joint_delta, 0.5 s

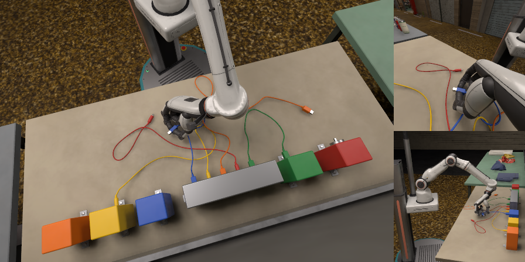R joints 17 47 81 -65 98 155, 557 -336 835, 8 -50 -86, -100 -7 -6, 0, tips 23 51 154, 26 80 157, 9 61 92, -14 58 83, -31 58 75. Torso joints 479. Base. Camera 815 -380 1510, -29 16 -94, 60 80 -4

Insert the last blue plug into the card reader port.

R526402676452282505500t504526486i505474483m500502497r499502497l500501498 B500500500
